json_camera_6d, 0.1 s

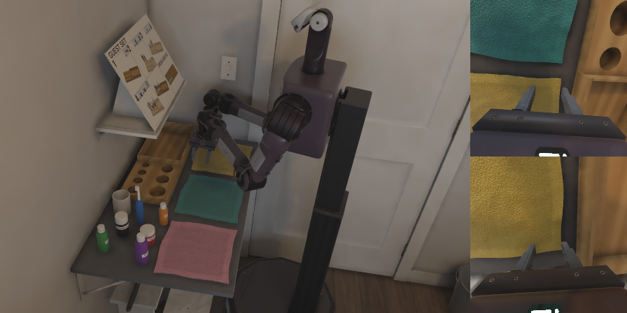R -130 -95 2075, -13 81 57, -98 -18 4, 53. L -152 11 1892, -18 80 58, -97 -22 0, 52. Base. Camera 1160, 7 -82 -57
{"right": {"position": [-0.130, -0.095, 2.075], "rotation": [-0.132, 0.557, -0.820, -0.983, -0.181, 0.035], "gripper": 0.053}, "left": {"position": [-0.152, 0.011, 1.892], "rotation": [-0.130, 0.562, -0.817, -0.975, -0.224, 0.001], "gripper": 0.052}, "base": [0.000, 0.000, 0.000]}

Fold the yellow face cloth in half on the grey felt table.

{"right": {"position": [-0.130, -0.092, 2.071], "rotation": [-0.132, 0.557, -0.820, -0.983, -0.181, 0.035], "gripper": 0.053}, "left": {"position": [-0.151, 0.013, 1.889], "rotation": [-0.126, 0.562, -0.817, -0.975, -0.221, -0.002], "gripper": 0.052}, "base": [0.001, -0.001, -0.002]}
